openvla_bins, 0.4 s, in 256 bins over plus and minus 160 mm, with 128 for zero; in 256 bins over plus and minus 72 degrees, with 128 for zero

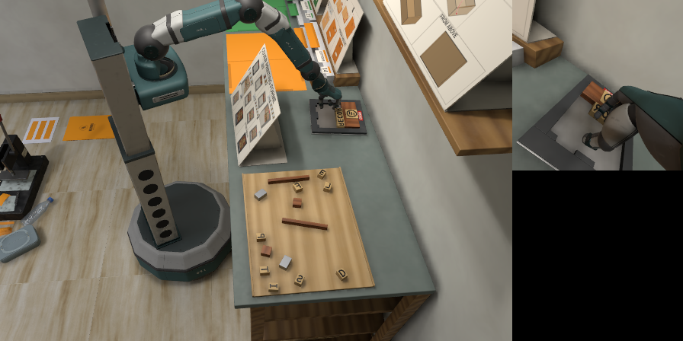R 307 -274 1678, -6 53 85, 100 7 3, 22, tips 15 22 125, 15 73 126, 7 44 74. Base. Camera 1172, 0 -63 -77

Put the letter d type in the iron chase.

131 133 93 125 133 124 56 128 128 128 128 127 128 128 128 128 128 128 128
